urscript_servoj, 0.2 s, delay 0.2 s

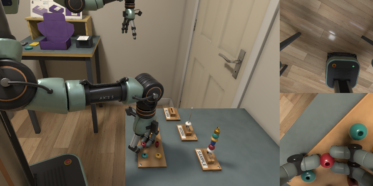R joints -5 37 88 36 -83 -24, 390 -455 8, 0 0 -100, 93 38 0, 10, tips 0 -16 129, 12 12 130, -12 12 131. L joints 52 0 53 0 -105 90, 657 237 208, 0 0 -100, 0 -100 0, 126, tips 0 75 145, 12 -74 147, -12 -74 147. Torso joints 864. Base. Camera 154 -836 502, 42 74 -52, 88 -46 4
servoj([-0.0832, 0.6382, 1.5309, 0.6370, -1.4570, -0.4128]) # right
rq_move(234) # right
set_thumb([0.000, -0.016, 0.129]) # right
set_index([0.012, 0.012, 0.130]) # right
set_middle([-0.012, 0.012, 0.131]) # right
servoj([0.9106, -0.0004, 0.9236, -0.0017, -1.8338, 1.5702]) # left
rq_move(0) # left
set_thumb([0.000, 0.075, 0.145]) # left
set_index([0.012, -0.074, 0.147]) # left
set_middle([-0.012, -0.074, 0.147]) # left
set_torso([0.864])
set_base([0.000, 0.000, 0.0000])

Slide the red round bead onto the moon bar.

servoj([-0.0961, 0.6802, 1.5936, 0.6756, -1.4940, -0.3745]) # right
rq_move(255) # right
set_thumb([0.000, -0.012, 0.127]) # right
set_index([0.012, 0.009, 0.129]) # right
set_middle([-0.012, 0.008, 0.129]) # right
servoj([0.9100, -0.0005, 0.9251, -0.0017, -1.8345, 1.5702]) # left
set_base([0.000, 0.000, -0.0002])
